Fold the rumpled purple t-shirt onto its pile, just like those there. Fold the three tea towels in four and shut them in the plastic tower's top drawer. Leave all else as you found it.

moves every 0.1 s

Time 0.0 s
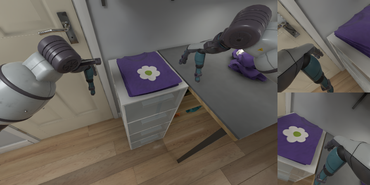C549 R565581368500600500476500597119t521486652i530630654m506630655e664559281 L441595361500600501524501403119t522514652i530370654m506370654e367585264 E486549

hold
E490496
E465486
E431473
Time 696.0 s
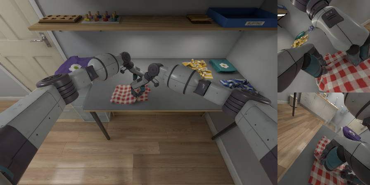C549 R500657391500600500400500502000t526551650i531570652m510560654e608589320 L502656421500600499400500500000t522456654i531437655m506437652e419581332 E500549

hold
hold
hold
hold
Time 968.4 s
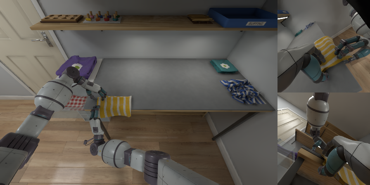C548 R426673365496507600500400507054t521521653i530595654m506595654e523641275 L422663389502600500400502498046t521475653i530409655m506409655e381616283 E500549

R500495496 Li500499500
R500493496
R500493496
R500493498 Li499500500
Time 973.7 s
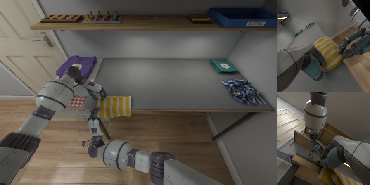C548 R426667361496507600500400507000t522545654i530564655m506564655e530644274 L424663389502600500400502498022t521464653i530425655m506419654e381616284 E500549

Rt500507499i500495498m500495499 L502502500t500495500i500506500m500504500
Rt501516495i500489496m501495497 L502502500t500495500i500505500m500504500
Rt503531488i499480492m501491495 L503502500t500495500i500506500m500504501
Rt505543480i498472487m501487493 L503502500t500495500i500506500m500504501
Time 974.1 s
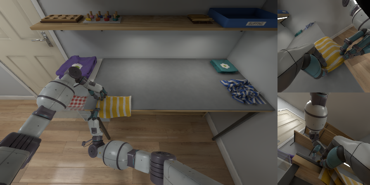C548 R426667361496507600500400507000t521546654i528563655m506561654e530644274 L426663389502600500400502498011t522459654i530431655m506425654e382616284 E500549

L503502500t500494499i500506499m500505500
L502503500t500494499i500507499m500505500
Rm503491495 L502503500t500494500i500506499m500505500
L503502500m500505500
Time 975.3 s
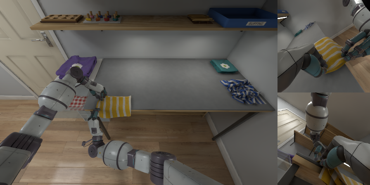C548 R427667361496507600500400507000t522547654i530562655m506559654e530644274 L428664389502600500400502498000t518449652i530439654m506440652e383617284 E500549

Rm501490494 Lt507463483i498526487
Lt508470485
L500501500
hold
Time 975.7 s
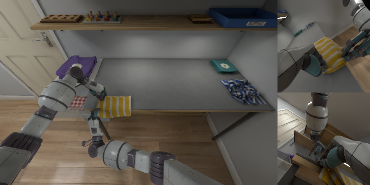C548 R427667361496507600500400507000t522547654i530562655m508560654e530644274 L428664389502600500400502498000t518445651i530441654m507438653e383617284 E500549

hold
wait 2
R501495500 L501496500t508470485
R501490500 L501491500
R501487500 L502487500
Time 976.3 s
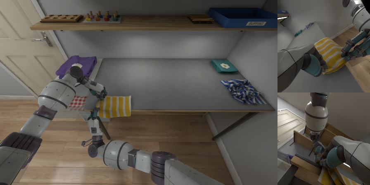C548 R427665361496507600500400507000t522547654i530562655m508560654e531644274 L428662389502600500400502498000t518445651i530441654m507438653e382617284 E500549

R501487500 L502487499
R502487500500500502500e507498506 L503488499
R503487500500500504500e506497509 L504488500
R503487500500500505500e505496509 L505488501
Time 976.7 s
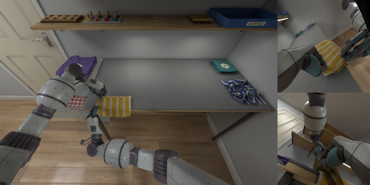C548 R428659361495507600503400507000t522547654i530562655m508560654e534643277 L429657388502600500400502498000t518445651i530441654m507438653e382616285 E500549

R503488500500500506500e504497508 L505488501
R503487500501500506500e503497506 L505487500
R503489499500500505500 L504489499
R502492499500500503500 L502493500t507473487i499517490m499509495
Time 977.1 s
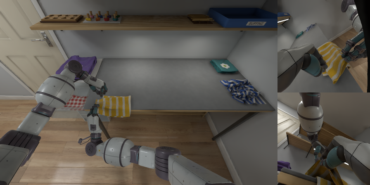C549 R429653361495506600511401507000t522547654i530562655m508560654e536643279 L431651388502600500400502498000t518445651i530441654m507438653e381615285 E500549

L501497500t506480491i500512493m499506497
Lt505487494i501508496m499503498
Lt503495497i500502499m500501500
Lt501503500i497496501m500498501
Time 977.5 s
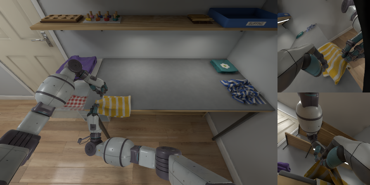C549 R429653361495506600511401507000t522547654i530562655m508560654e536643279 L432651388502600500400502498000t519444650i534441653m505437653e382614286 E500549

Lt500507502i498495502m500497502
Li500496502
Lt501506501
Lt502495498i500505498m500503499
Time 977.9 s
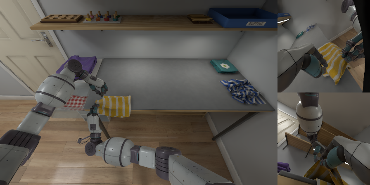C548 R429653361495506600511401507000t522547654i530562655m508560654e536643279 L432651389502600500400502498000t519451651i532435655m505434655e382614286 E500549

Lt504479492i498515493m501508496
R500499501 L497499500500500498500t503484494i499509495m501504497
R500496502500500501500 L492497499500499494500t501506500i499491501m499489501
R501494503 L488495498500498491500t500529503i499473503m499473503
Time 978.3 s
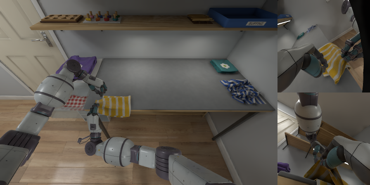C549 R429652361494506600512401507000t522547654i530562655m508560654e536642279 L430650388506600500400506497000t520446649i533437654m505434654e381615285 E500549

R501494503500500501500 L487494498500497489500t500536504i500471503m498470503
R501494503500500502500 L487494498501497489500t500527502i500477500m501480500
R501494503 L487495498500498490500i498487499m502491498
R501495502 L488497497500498490500t501503500i498494499
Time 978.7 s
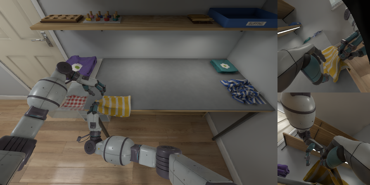C548 R430649362494506600514401507000t522547654i530562655m508560654e537642280 L426647387521598501402521494054t520480653i532406656m505406655e379616281 E500549

L490501496501498489500
L491506495501499489500i499500499
L491506495501499489500
L491506495501498490500t501499501i499501500
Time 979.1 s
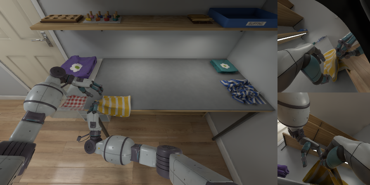C548 R430649363494506600514401507000t522547654i530562655m508560654e537642280 L422648386537593503407537492056t520480653i530404655m505404654e380619277 E500549

L492507495501498490500
L493507494500499489500t501499500
L493507494500499489500
L492506495501499490500
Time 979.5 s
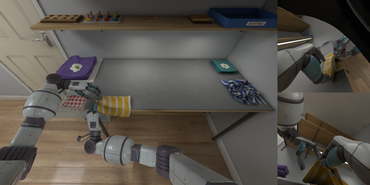C548 R430649363494506600514401507000t522547654i530562655m508560654e537642280 L419651383551586505415551491054t521479653i530405655m505404654e381623273 E500549

L491506495501499490500
L495507496501499489500
L501510496501499490500
L505512497501500490500
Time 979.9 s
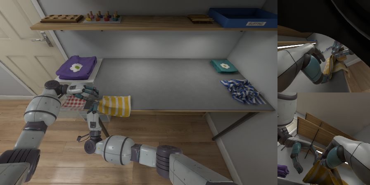C548 R430649363494506600514401507000t522547654i530562655m508560654e537642280 L418653382564577507424564491054t521479653i530405655m505404654e384626272 E500549

L505512496501500490500
L504509497500500492500
L502505499500500497500
hold
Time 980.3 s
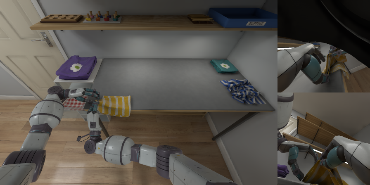C549 R430649363494506600514401507000t522547654i530562655m508560654e537642280 L420657380572569508431572492054t521479653i530405655m505404654e388628272 E500549

L500500500
hold
L498500500498498500500t500497500i500505500m500504500
L496500500494495499500t500495500m500505500
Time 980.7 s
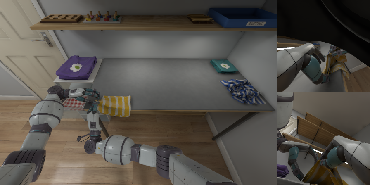C548 R430649363494506600514401507000t522547654i530562655m508560654e537642280 L420657381571570508431572490053t521479653i530406655m505405654e388628272 E500549

L494499501492492498500
L493499501491491498500t500494500i500505499
L492500501491491498500t500501500i500500499
L493500501491491498500t500501500i500499500
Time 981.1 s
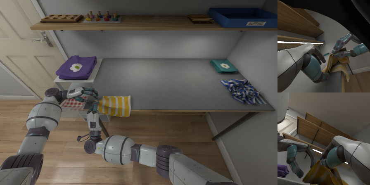C548 R430649363494506600514401507000t522547654i530562655m508560654e537642280 L417656381572569508435571473042t522473653i530412654m505409654e387630267 E500549

L493499501491491498500t500501500
L493499500491492498500
L494500500491492498500
L497502499491491499500
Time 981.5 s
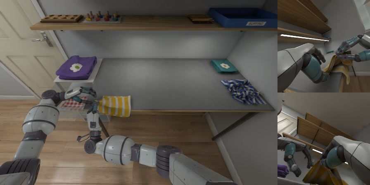C548 R430649363494506600514401507000t522547654i530562655m508560654e537642280 L414656381574567507442568455045t521475653i530409655m505409654e385631263 E500549

L499503498491491499500
L500502497492491498500
L500502497492491498500e496503482
L500502498491491498500
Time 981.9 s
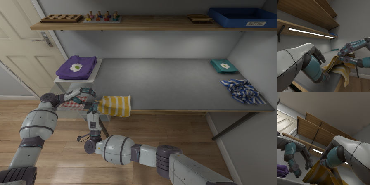C548 R430649363494506600514401507000t522547654i530562655m508560654e537642280 L414657380574567508450562440045t521475653i530410655m505409654e384633255 E500549

L499501498491491498500
L499503497491491498500
L499502498492491498500
L499502498491491498500
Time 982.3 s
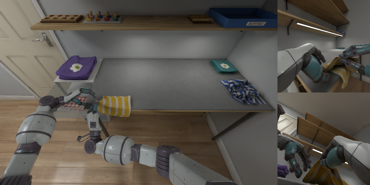C548 R430649363494506600514401507000t522547654i530562655m508560654e537642280 L413658380575566508461554426045t522475653i530410655m505409654e383634249 E500549

L499502498491491498500
L499502497491491498500
L502502498494493499500
L507501498497497500500
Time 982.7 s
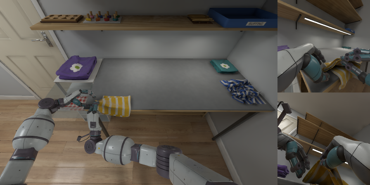C548 R430649363494506600514401507000t522547654i530562655m508560654e537642280 L413659379576565509471546416045t521475653i530410655m505409654e382634243 E500549

L511501499
L512502499500500500500
L511502499
L511501499
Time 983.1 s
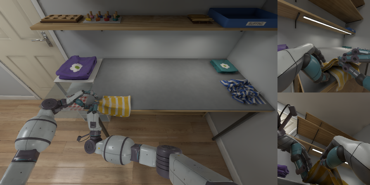C549 R430649363494506600514401507000t522547654i530562655m508560654e537642280 L418659378575565509472545415045t521475653i530410655m505409654e383635241 E500549

L511500499
L511501499
L512501500
L513500500
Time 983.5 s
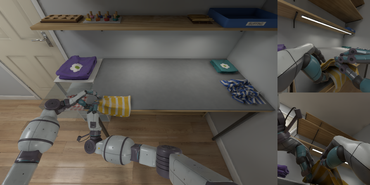C548 R430649363494506600514401507000t522547654i530562655m508560654e537642280 L423660378575565509472545415045t521475653i530410655m505409654e384636241 E500549

L513500500
L512500499
L509501499
L505500500
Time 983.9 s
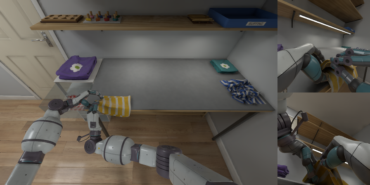C548 R430649363494506600514401507000t522547654i530562655m508560654e537642280 L428660378575565509472545415045t521475653i530410655m505409654e386637240 E500549

hold
L500500500
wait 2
Lt500498500i500502500m500502500
L500500501t500495500i500506500m500505500
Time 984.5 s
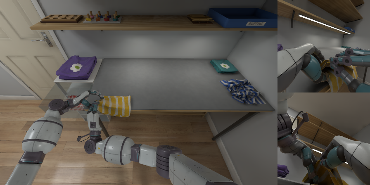C548 R430649363494506600514401507000t522547654i530562655m508560654e537642280 L428660378576565509472545415043t522473653i530411655m506410654e386637240 E500549

hold
L501501501t500496500i500506500m500505500
L501501501t500496500i500506500m500505500
L501501502i500506500m500505500
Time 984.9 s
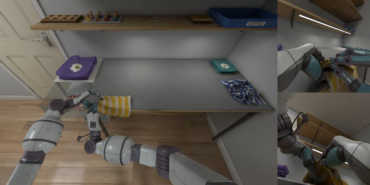C548 R430649363494506600514401507000t522547654i530562655m508560654e537642280 L428660378576565509472545415030t522468653i530419655m506417654e386638241 E500549

Lt500496500i500506500m500505500
Lt500496500i500506500m500505500
L500500501t500496500i500506500m500505500
Lt499496500i500506500m500505500
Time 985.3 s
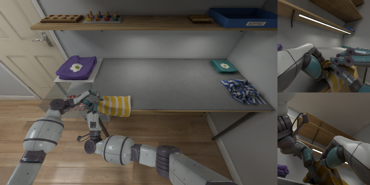C548 R430649363494506600514401507000t522547654i530562655m508560654e537642280 L429660379576565509472545415018t522464653i530426655m506423655e387638241 E500549

L501501502t499496500i500506500m500505500
Lt500496500i500506500m500505500
Lt500495500i500507500m500505500
Lt500495500i500507499m500505500
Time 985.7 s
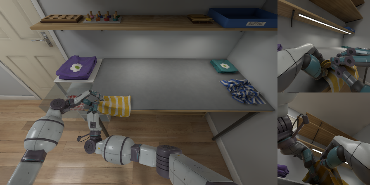C549 R430649363494506600514401507000t522547654i530562655m508560654e537642280 L429660379576565509472545415006t521458653i530434655m506430655e387638242 E500549

Lt500495500i500507499m500505500
Lt500495500m500505500
Lt500495500m500506500
Lt500493499m500506499
